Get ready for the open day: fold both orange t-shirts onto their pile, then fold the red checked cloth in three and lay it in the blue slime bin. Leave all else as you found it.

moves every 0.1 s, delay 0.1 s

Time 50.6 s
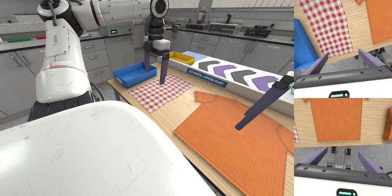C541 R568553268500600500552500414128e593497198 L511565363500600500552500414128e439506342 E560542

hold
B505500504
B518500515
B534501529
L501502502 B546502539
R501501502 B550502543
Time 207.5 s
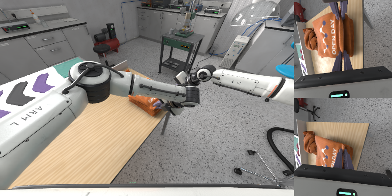C548 R537617365456583535565556449007e614545285 L515617337463581545569556454007e468540298 E500549

R502497499 L502499498
R502494498 L503497497
R501495498500500501500 L503498497
hold
hold
R500500501
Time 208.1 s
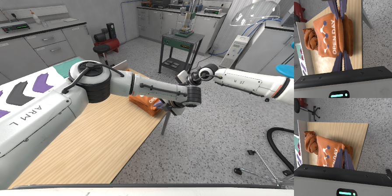C548 R538616364456582535564557448007e615544284 L515616336463582545569556454007e469539298 E500549

R500500501500500500515 L500500500500499500515
hold
hold
hold
hold
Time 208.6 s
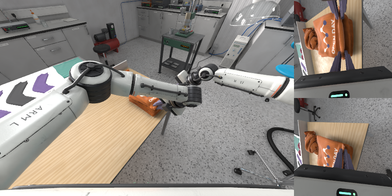C548 R538616365455582535564557448015e615544284 L515616336463582544569556455022e469539298 E500549

hold
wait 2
R501500499 L500499500
R504499497499500498500 L503498497499500498500
R508499494498501497500 L507498494498501497500
R512500490497501496500 L512499491497501496500
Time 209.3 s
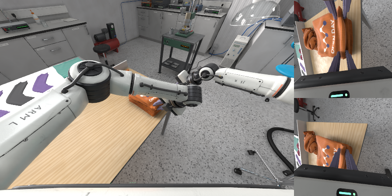C548 R539615364457583535565555448022e615544284 L516616335465583543570554454022e469539298 E500549

R514501488496500496500 L515500488496501496500e503499499
R513500489496500495500e504493497 L513500489496501495500e503497500
R510499491496500495500 L510498492496500495500
R505491496496500496500 L505492495497500496500
R502486498497500497500 L501486498498501497500
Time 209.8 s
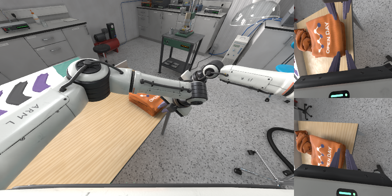C548 R545615358465589529569546444022e617540283 L523615330472588538574545450022e469538298 E500549

R500477500498500497500 L500478500498501497500
R499475500498500497500 L499475501498500498500
R497477502498500498500 L498477502498500498500
R495481504498500498500 L495481504498500498500
R493483506498500497500 L492483506498500498500
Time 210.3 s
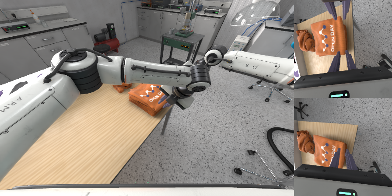C548 R545603359469592526571540442022e615535285 L522603331477591535575539447022e464533299 E500549

R490484508498500498500 L490485508498501498500
R489487509498500498500 L490487508498501498500
R490488509 L490489509
R490490508499500499500 L490490509499500499500
R492492507499500499500 L492492507499500499500
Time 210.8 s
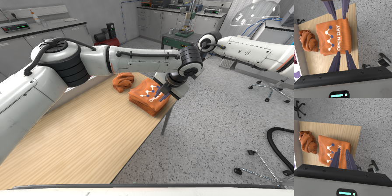C548 R539595363472593523572536441022e608531290 L517595335481593533576535445022e456529301 E500549

R495496504 L495496504
hold
hold
hold
hold
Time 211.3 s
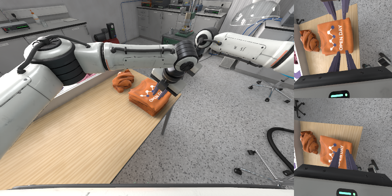C548 R538594364473594522573535441022e604530292 L515594337482593532576534445022e454528301 E500549

R502499499499500499500 L492498506501501500529
R504498498499501498500 L484495513502503501500e485493501
R504498498499501498500 L479494518502504501500
R505498497498501499500 L478494520503504502500
R506497497497502499500 L476494523503504502500
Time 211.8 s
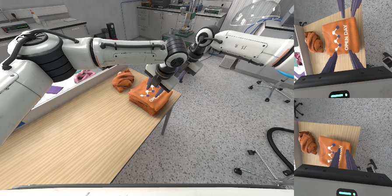C548 R539593364476595521573532439022e604529292 L508591343482592535573537443051e448526301 E500549

R506497497497502498500 L474495526504505502500
R506497496498502497500 L472496529504506502500
R507496496498503497500 L471496531504506502500
R508496496497503497500 L471497532505506502500
R508497496497502497500 L471499533505506503500e479498497
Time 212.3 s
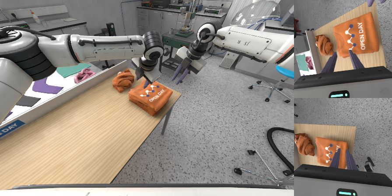C548 R543591362481597517571526435022e604527292 L493589358482588544566544438051e436525301 E500549

R508497496497502498500 L471501534505507503500e481499497
R508496495497503498500e499492500 L473501535505507502500e482502497
R508496495497503497500 L475503537505506502500e487505498
R507496495497502497500 L476506538505506502500
R508497496497502497500 L479508538505507502500
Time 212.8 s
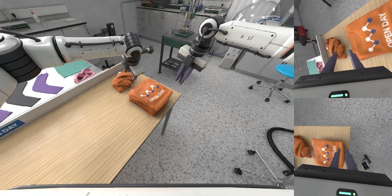C548 R547589359486598512569519430022e604524292 L477590378484583554555552435051e427526300 E500549

R508496497497502497500 L482508538505506502500
R507497496497502498500 L484509537505506502500
R506497496497502498500 L486510535505506502500
R506497497498502498500 L489510532505505502500
R505497497498501498500 L491510530504504502500e511510501
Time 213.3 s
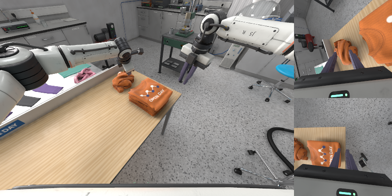C548 R551587357491599508567512427022e603522292 L467595398488578562545560434051e426532300 E500549

R505498497498501498500 L492509526503504501500e511507502
R504499498499501499500 L495507521503503501500
R502499499499501499500 L497505512
hold
hold
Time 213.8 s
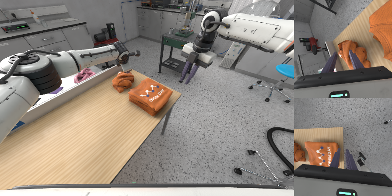C548 R553586356494600505566508425022e602521292 L463599408489575565540564434051e432536301 E500549

hold
L500501501501499497511
L499502501501497495500
L497503501501496494500
L497503501501496494500
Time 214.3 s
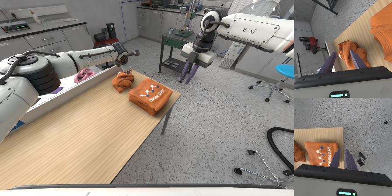C548 R553586356494600505566508425022e602521292 L463599409491574566545562436062e431537301 E500549

L497504501502496493500
L498505501502495492500
L497505501502495492500
L497504501502495492500
L496505501502494491500
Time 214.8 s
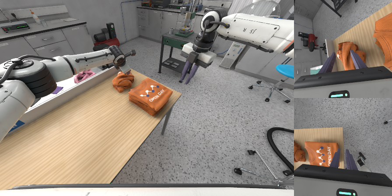C548 R553586356494600505566508425022e602521292 L462601409495573568559557443062e427539300 E500549

L496505502502494491500
L497505502502494491500
L497505502502493490500
L497506502502493489500
L497506502503493489500
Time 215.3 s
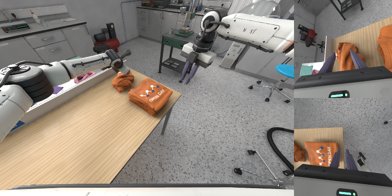C548 R553586356494600505566508425022e602521292 L460604410500571571576547454062e423543299 E500549

L497506502503493489500
L496507502502493489500
L497506503503493488500
L497506502503492488500
L497507502502493490500e497505498
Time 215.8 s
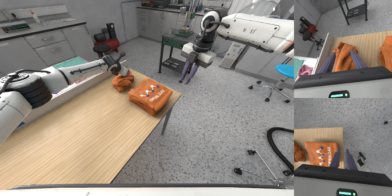C548 R553586356494600505566508425022e602521292 L458608411504566575590530468062e419548297 E500549

L498507502502495493500
L498507503501497496500
L498507503
L499506503
L499507502
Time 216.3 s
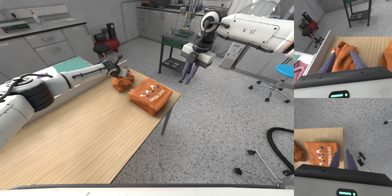C548 R553586356494600505566508425022e602521292 L456612413505564577594522475062e419551296 E500549

L499507503
L499507503
L499506503
L499506504
L499507504
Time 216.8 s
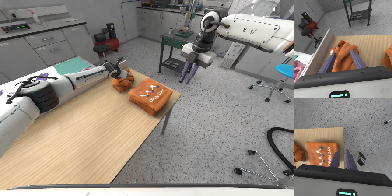C548 R553586356494600505566508425022e602521292 L456615415505564577594522475062e422553297 E500549

L501507503
L501506504
L500505504
L500505503
L500505503
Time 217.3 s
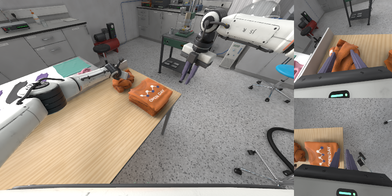C548 R553586356494600505566508425022e602521292 L456619417506564576594522475062e426555297 E500549

L501505504
L502506503
L501505503
L500504503
L500504503
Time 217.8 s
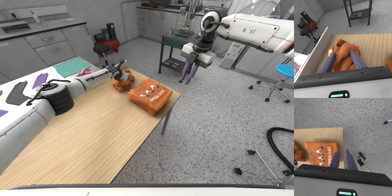C548 R553586356494600505566508425022e602521292 L457622418506564577594522475062e431557298 E500549

L501504503
L502504502
L501503502
hold
hold
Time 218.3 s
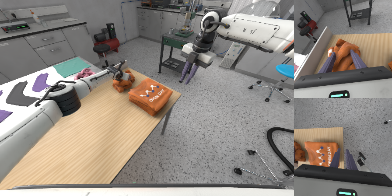C548 R553586356494600505566508425022e602521292 L457623420506564577594522475062e436558298 E500549

L499501500
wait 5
L500500500500500500492
hold
hold
hold
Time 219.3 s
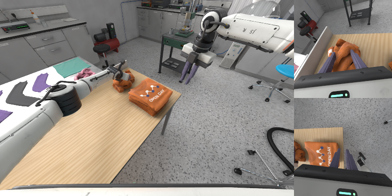C548 R553586356494600505566508425022e602521292 L457624420505564577594522475062e437558298 E500549

hold
L500500500500500500492
hold
L500500500500500500492
hold
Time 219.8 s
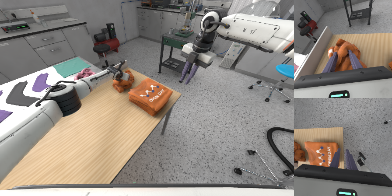C548 R553586356494600505566508425022e602521292 L457624420505564577594522475039e437558298 E500549

L500501500500500500492
hold
L501500500500500500492
hold
L500500500500500500492
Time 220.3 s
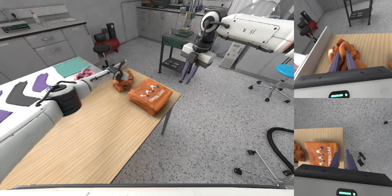C548 R553586356494600505566508425022e602521292 L457624420505564577594522475023e437558298 E500549

hold
L500501500500500500493
hold
L500500500500500500496
hold
L500500500500500500496
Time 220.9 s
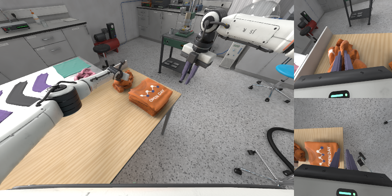C548 R553586356494600505566508425022e602521292 L457624420505564577594522475011e437558298 E500549

L500500500
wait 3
R500500498500501501536 L499492500
R500500497499501502500 L498483500
R500499496499501502500 L498478499
R501499496499502502500 L498477498
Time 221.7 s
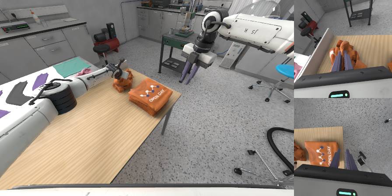C548 R553586355492600505565509424022e603521292 L456619420505564577594523475010e433556298 E500549

R501499496499502503500 L497476498
R500500495499502503500 L497474498e484483501
R500500495498502503500 L497473497
R500499495498503503500 L496472497
R501499495499503503500 L496470497
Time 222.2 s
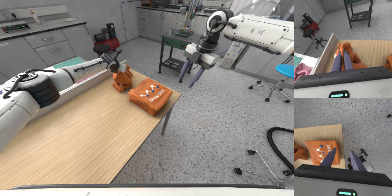C548 R553585353487599502561510421058e606522290 L455605418505564577594523475010e424548298 E500549

R500499494499502503500 L496469496
R500499493498502503500 L495468495
R500499494498503504500 L494467495500500499500
R501500494498503504500 L493466494501500499500
R501500493498503504500 L492466493502499499500e483483494
